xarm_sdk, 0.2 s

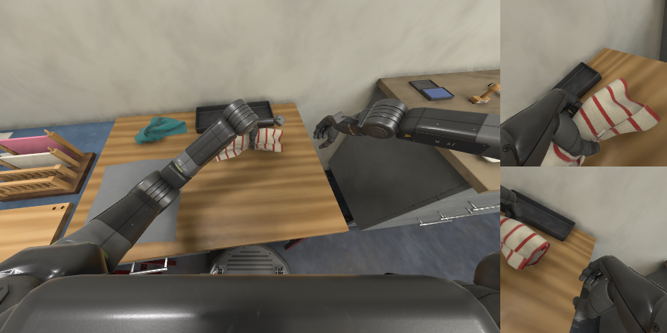R 496 -255 898, -2 21 -98, 100 9 0, 33, tips 15 23 124, 21 71 126, 4 71 126, -13 71 121, -28 72 109. L 531 -13 875, 2 -7 -100, -100 7 -2, 49, tips 16 -1 125, 20 -68 125, 4 -64 126, -13 -61 122, -28 -86 110. Base. Head 0 54. Camera 89 -2 1358, 54 0 -84, 0 -100 0
right.set_servo_cartesian([496.1, -254.8, 897.5, 179.9, -12.0, 95.1])
right.set_gripper_position(291)
right.move_thumb(15.1, 22.8, 124.1)
right.move_index(21.1, 70.6, 125.8)
right.move_middle(4.2, 70.7, 125.7)
right.move_ring(-12.7, 71.0, 121.5)
right.move_little(-28.1, 72.4, 109.3)
left.set_servo_cartesian([531.1, -13.0, 874.7, -178.7, -3.8, -93.9])
left.set_gripper_position(437)
left.move_thumb(16.4, -1.5, 124.6)
left.move_index(20.4, -68.0, 125.3)
left.move_middle(4.0, -63.6, 125.8)
left.move_ring(-13.0, -61.4, 122.0)
left.move_little(-27.9, -86.4, 109.6)
base.move(0.0, 0.0, 0.0)
head.move(0.0, 54.4)

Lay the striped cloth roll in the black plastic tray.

right.set_servo_cartesian([495.9, -254.6, 897.7, 179.9, -12.0, 95.1])
right.set_gripper_position(290)
right.move_thumb(15.3, 22.3, 124.2)
right.move_middle(4.2, 70.8, 125.7)
right.move_ring(-13.0, 71.3, 121.1)
right.move_little(-28.0, 72.5, 109.4)
left.set_servo_cartesian([556.4, 2.1, 886.5, -177.8, -3.7, -94.0])
left.set_gripper_position(306)
left.move_thumb(15.4, -17.7, 124.5)
left.move_index(20.3, -59.9, 123.4)
left.move_middle(4.4, -57.8, 123.6)
left.move_ring(-12.8, -59.1, 121.2)
left.move_little(-27.5, -86.3, 109.6)
base.move(0.3, 0.0, 0.0)
